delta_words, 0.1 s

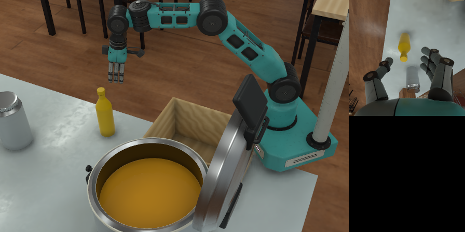R -223 984 1271, -13 99 0, -1 0 -100, 56, tips 0 -36 122, 19 35 123, 0 35 123, -19 35 123. Camera 1302, -1 69 73, 100 1 0

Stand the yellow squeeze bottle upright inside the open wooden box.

R left 41 down 24 away 14 cw 1 tipleft 1 open 2t500499500i500500500m500500500r500500500
